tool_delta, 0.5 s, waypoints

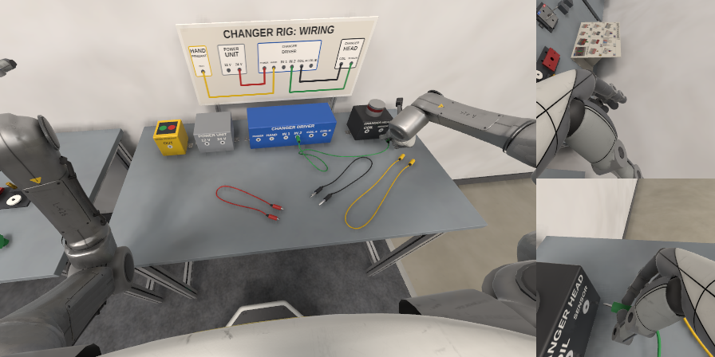R 472 581 631, -20 79 57, 97 25 0, 0, tips 18 40 122, 19 62 123, 7 49 67, -11 47 59. L -508 185 370, -6 -5 100, 95 -31 4, 104, tips 9 10 133, 25 -112 135, 7 -113 135, -11 -113 131. Base. Head -7 53. Camera 626, 0 80 60, 100 0 0

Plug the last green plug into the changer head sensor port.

R500498500t502512495i502490495m500500500r500500501 L500500500500500500500 B500500500
